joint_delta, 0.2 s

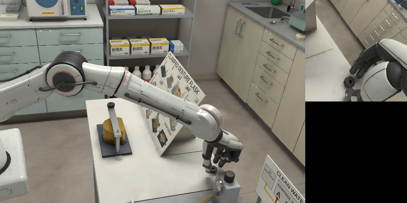R joints 24 54 60 23 49 -77, 819 -229 41, -1 -1 -100, 95 31 -1, 37, tips 21 37 177, 34 95 178, 9 96 178, -14 57 94, -30 55 85. Torso joints 522. Base. Camera 225 -909 824, 37 77 -52, 91 -40 6

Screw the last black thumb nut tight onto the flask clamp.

R502510499516497483501t500500500i500501500m500501500r500500500l500501499 B500500500
